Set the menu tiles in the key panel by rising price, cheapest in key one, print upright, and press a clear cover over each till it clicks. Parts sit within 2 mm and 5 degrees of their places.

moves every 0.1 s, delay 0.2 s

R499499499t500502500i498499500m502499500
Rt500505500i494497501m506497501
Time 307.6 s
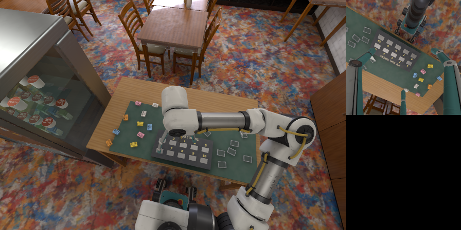C562 R506668309500600500403500523175t500404700i583548700m417548700e594610292

Rt500523505i478488506m522488506
Rt500525506i478488506m521488506
Rt500524504i478487504m522487504
Rt500515500i478487502m522487502
Rt500511499i478487501m522487501
Rt500511499i482489500m518489500
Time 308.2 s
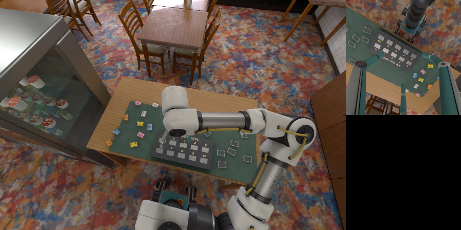C562 R506668309500600500403500523115t500435705i555532706m445532706e594610292

Rt500511498i488493498m512493498
Rt500510498i492495498m508495498
Rt500509497i494496497m507496497
Rt500509497i494496497m506496497
Rt500507498i494497497m506497497
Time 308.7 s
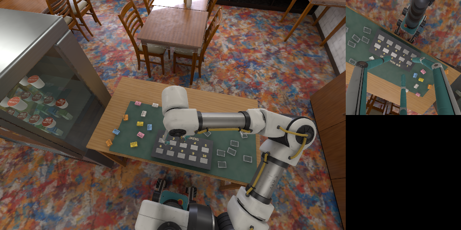C562 R506668309500600500403500523065t500453702i530517705m470517705e594610292

Ri494497497m506497497
hold
hold
hold
R497499499
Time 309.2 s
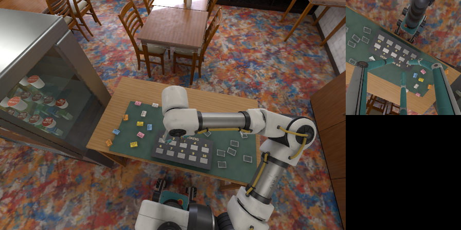C562 R506668309500600500403500523045t500462700i521512700m479512700e594610292

R497499498
hold
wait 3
R498496499
R498491499e500504505
R498482498e499502507
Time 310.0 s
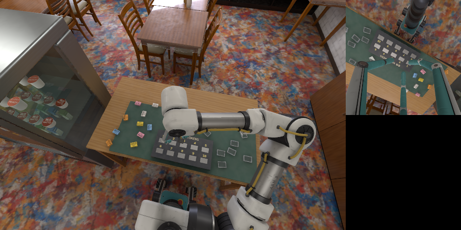C562 R506667309500600500403500523045t500462700i521512700m479512700e594609292

R498474498501500500500e499497507
R498468498e498491504
R498465499e497488503
R499467499e497486502
R499470500e498484501
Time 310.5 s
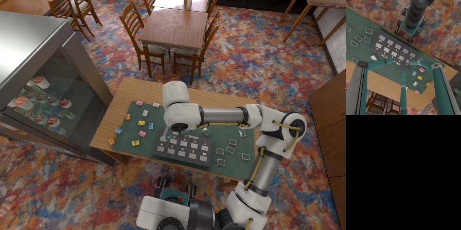C562 R507666315500600501403499523045t500462700i521512700m479512700e594616300

R499472499e499483500
R499474499e499483500
R499475500e499484501
R499474500e499483501
R498474500e499483502
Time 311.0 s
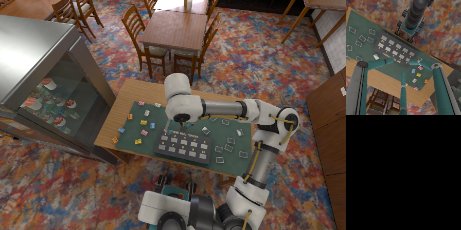C562 R508665321500600501403500523045t500462700i521512700m479512700e594619306

R498473499e499482502
R498476499e500484503
R499481500e500489503
R499490500499500500500e500496503
Re500503503
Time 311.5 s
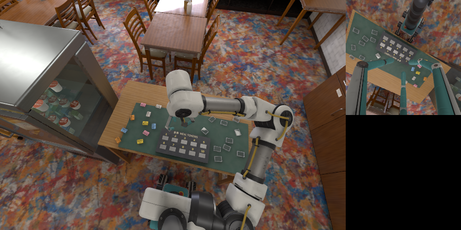C562 R509667325500600501403500523045t500462700i521512700m479512700e594624310

hold
R498498499
hold
hold
hold
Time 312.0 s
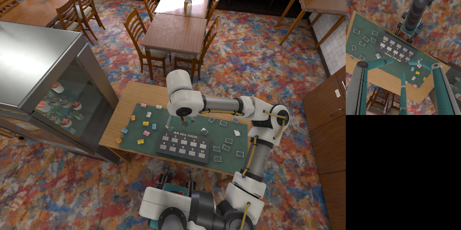C562 R509668325500600499403500523045t500462700i521512700m479512700e594626312

B500503500
B501512500
B502524500
B502536500
B503547499
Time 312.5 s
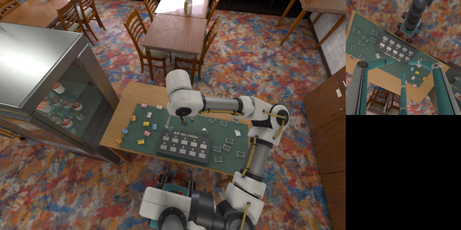C561 R507667326499600500403499523045t500462700i521512700m479512700e591626312

B504556499
B504561500
B504564500
B505565499
B505564499
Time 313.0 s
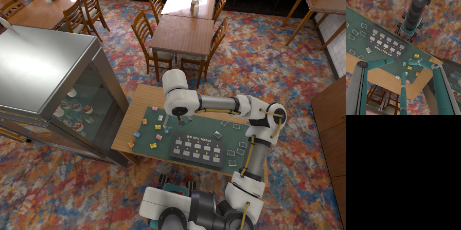C562 R506668326500600499403500523045t500462700i521512700m479512700e590625313

B504560500
B504555500
B503549500
B503540500
B502529500
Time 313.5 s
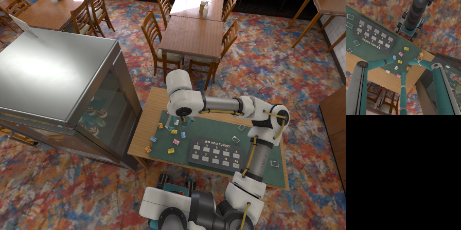C562 R510668325500600500403500523045t500462700i521512700m479512700e596626311

B501516500
hold
hold
hold
hold
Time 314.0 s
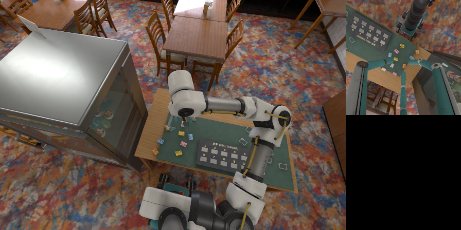C562 R512667325500600500403500523045t500462700i521512700m479512700e599626310

hold
hold
hold
hold
hold
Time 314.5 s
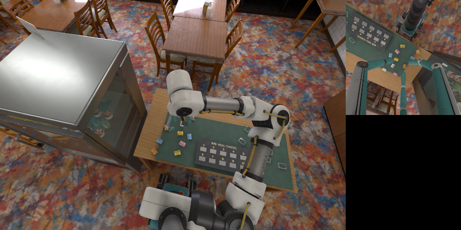C562 R509668325499600500403500523045t500462700i521512700m479512700e594626312

hold
R500507501e507498496
R500516504500498500500e509496494
R502530508500493500500e513496492
R504542512500487500500e513508496
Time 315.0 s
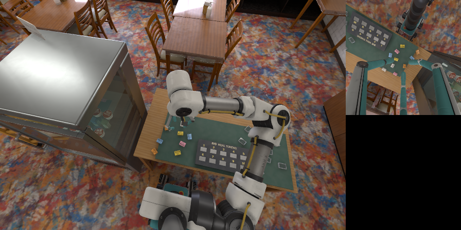C562 R509669326500600500403500523045t500462700i521512700m479512700e595625311

R506557517500476500500e513528503
R507569521500465500500e514548508
R508576523501457500500
R508579523501454500500
R508580523501453500500
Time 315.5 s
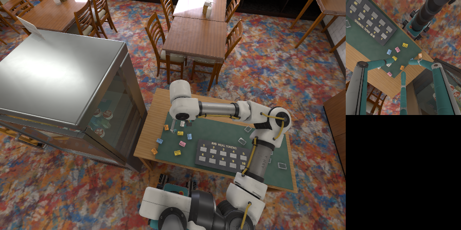C562 R512689332500600499400500494045t500462700i521512700m479512700e599631311

R508580522501453500500
R508580523501452500500e508554498
R508580523501452500500e507548496
R509580523501452500500e505544495
R509580522501453500500e504543494
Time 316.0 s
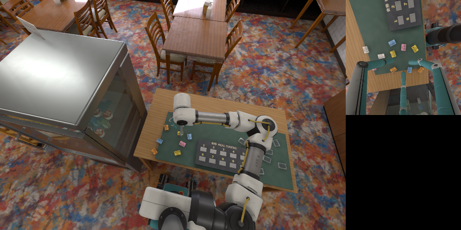C562 R515722342500600499424499435045t500462700i521512700m479512700e601655313

R508575520501456500500e500545494
R507568518502461500500
R505558514502470500500
R504550512502478500500
R503540509501487500500
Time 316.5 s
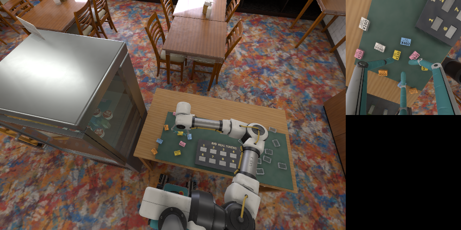C562 R519754351500600499479499402045t500462700i521512700m479512700e601675311

R502532507501492500500
R500523503
R499515501
R499508500
hold
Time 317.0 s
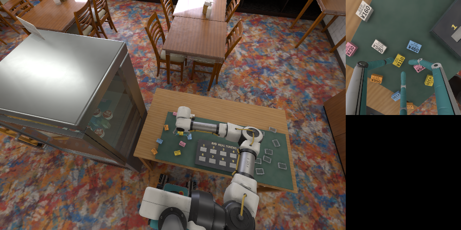C562 R520767354500600500492500400045t500462700i521512700m479512700e600681310

hold
hold
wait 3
R497503500
R495506502
R494510502
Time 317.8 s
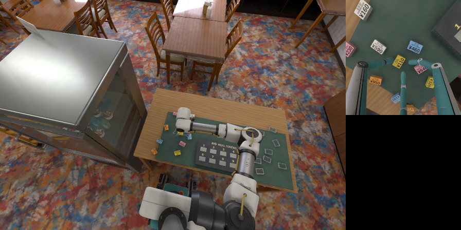C562 R520769354500600500492500400045t500462700i521512700m479512700e600682310

R494513503
R496515502
R498517501
R499514500
R499510499
